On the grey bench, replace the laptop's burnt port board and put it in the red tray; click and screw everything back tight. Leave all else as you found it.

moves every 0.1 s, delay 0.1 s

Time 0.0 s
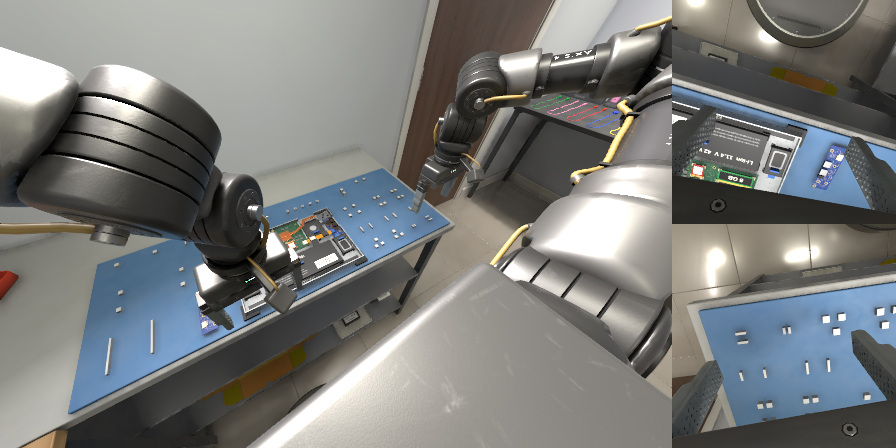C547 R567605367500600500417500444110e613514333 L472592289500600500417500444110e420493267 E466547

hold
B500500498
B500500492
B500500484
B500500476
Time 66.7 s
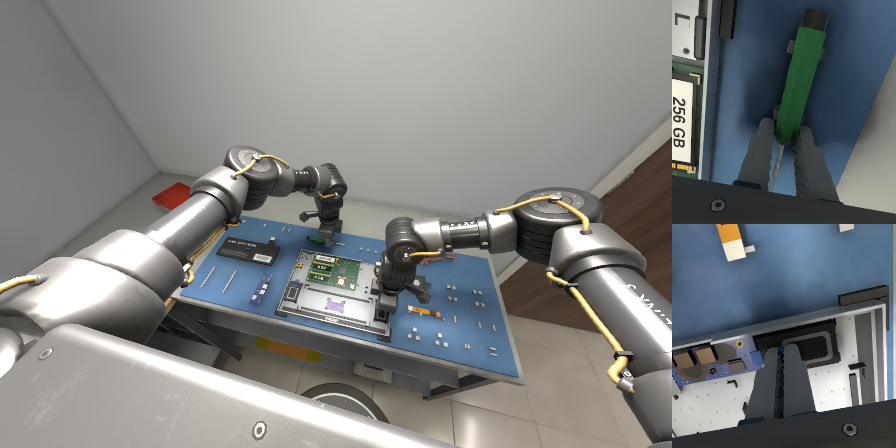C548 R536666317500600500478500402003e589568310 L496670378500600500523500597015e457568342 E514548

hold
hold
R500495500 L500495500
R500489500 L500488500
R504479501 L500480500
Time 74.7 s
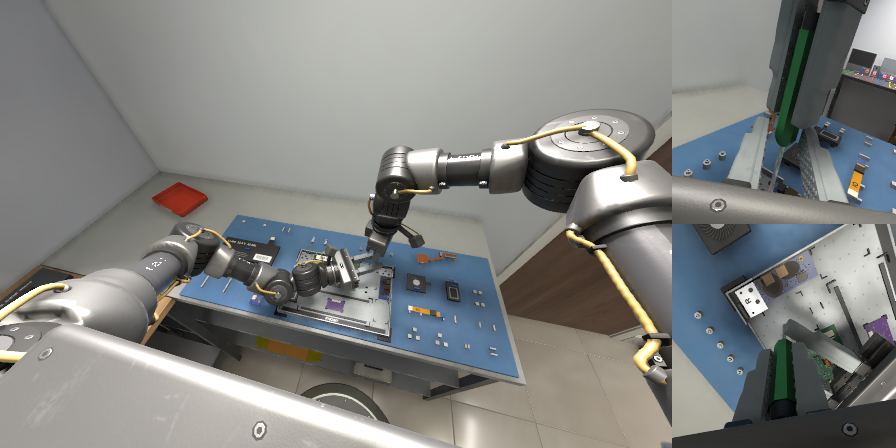C548 R532637341500600500454500411016e579540312 L534642342596500530530500404030e417605325 E514548

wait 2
L498500499
L493500497
L485500495
L476500493e482495497
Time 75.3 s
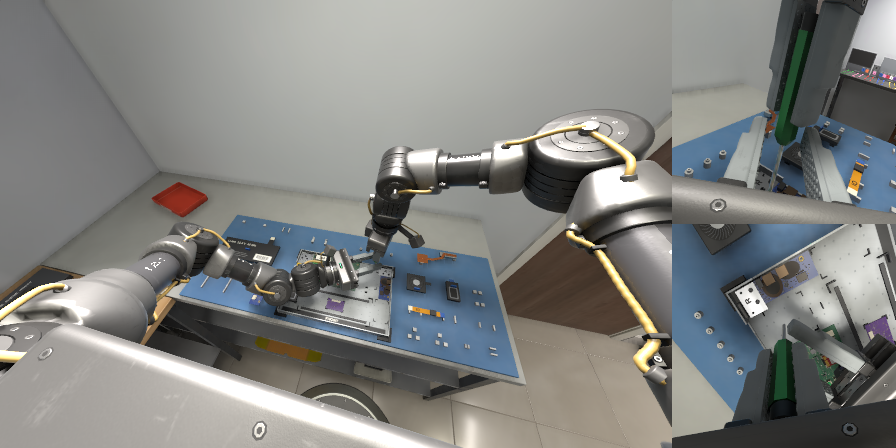C548 R532637341500600500454500411016e579541312 L533642341596500530530500404030e416605325 E514548

R501500498500502500500 L470501494499500503500e475487499
R504501495500507500500 L468501497497499509500e470477503
R510504490500513500500 L465503502493498519500e467461509
R515506485501520500500 L462504507489497529500e466443514
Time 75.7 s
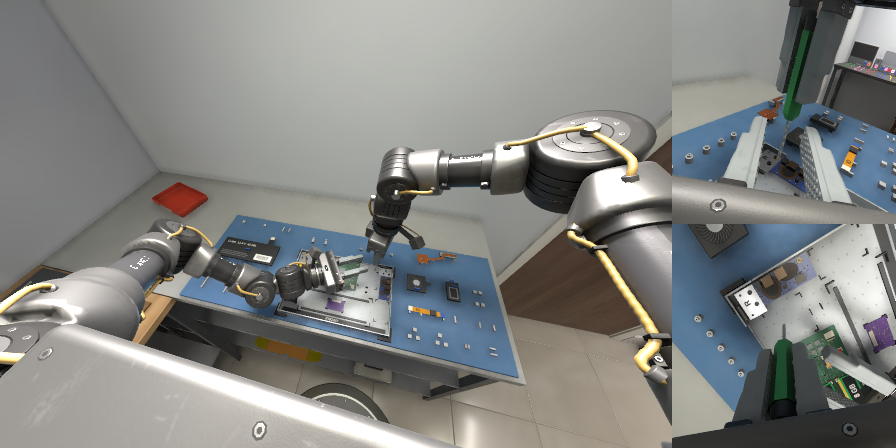C548 R532637340500600500450500413016e580541312 L521642339595506530530500405030e406600324 E514548

R516509484500524500500 L458506510487496536500e469435513
R513513487500525500500 L456507510487496539500
R508514492500521500500 L460509509486497539500
R503512497500516500500 L467511509486498539500
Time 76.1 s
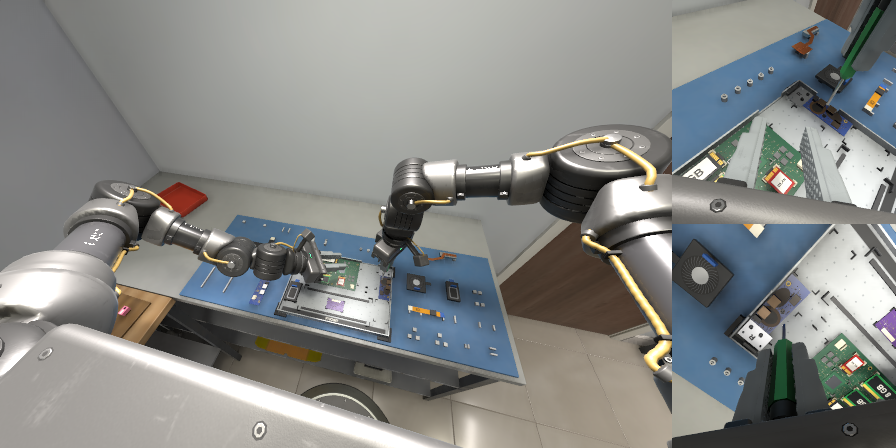C548 R538641334500600500425500434016e588545312 L504645342580553530535499406030e394575330 E514548

R501509499500510500500e501508500 L472512510485499540500e556438530
Re499502500 L475511510485500540500e567451524
R501501500500501500500 L477509509486499537500e570469519
L480507507488499533500e563483512
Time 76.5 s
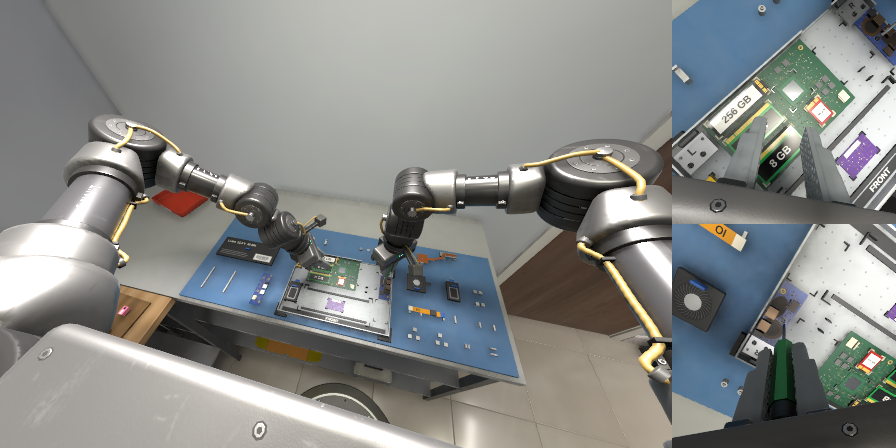C548 R539645333500600500416500446016e588549311 L491650346534593513537499407030e419548342 E514548

L484505505490499526500e551493508
L489503503493500518500
L495500502496500510500
hold
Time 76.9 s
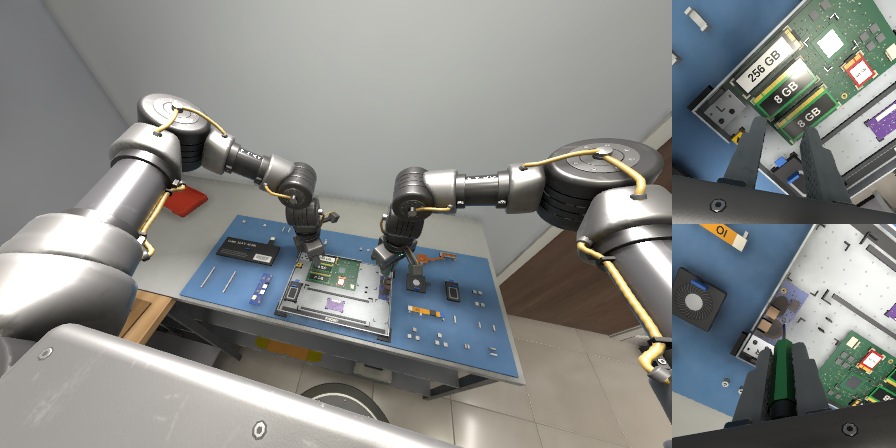C548 R539645334500600500415500447016e588549311 L485652348504600501537500407030e432547344 E514548

hold
hold
hold
R500501499
R500503499
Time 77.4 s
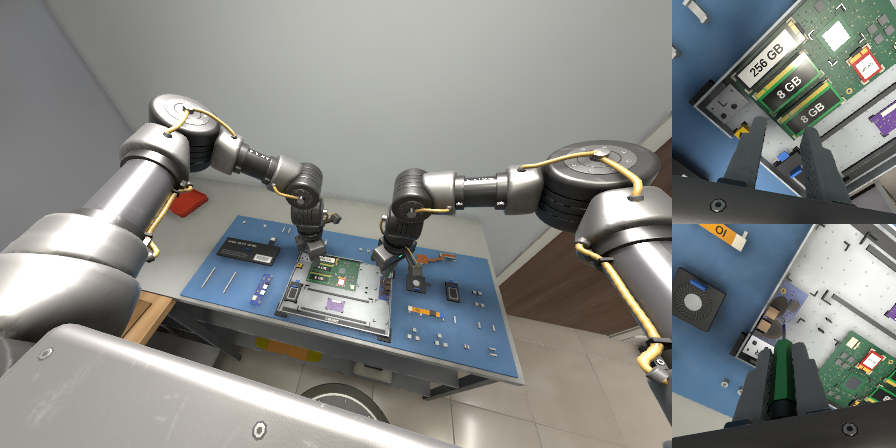C548 R539646334500600500415500447016e589549311 L485653348500600500538500407030e435547345 E514548

R500504499
R500504500
hold
hold
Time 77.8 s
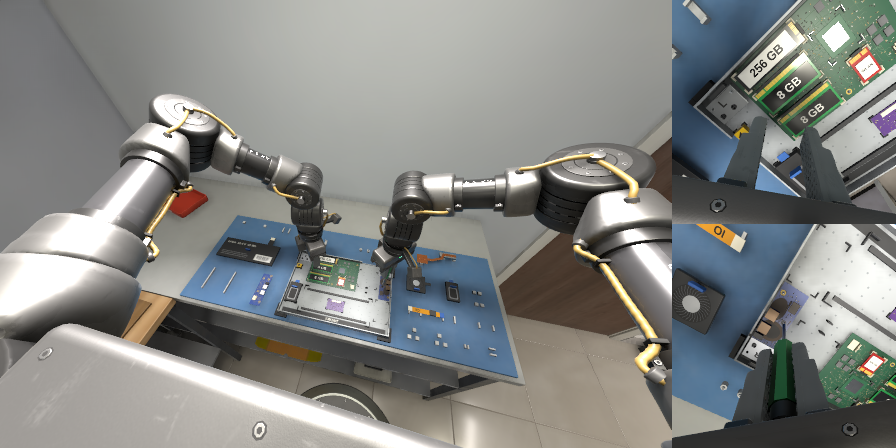C548 R539647333500600500415500447016e588551311 L485653348500600500538500407030e435547345 E514548

hold
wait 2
R500502500
R501503500
R501504499
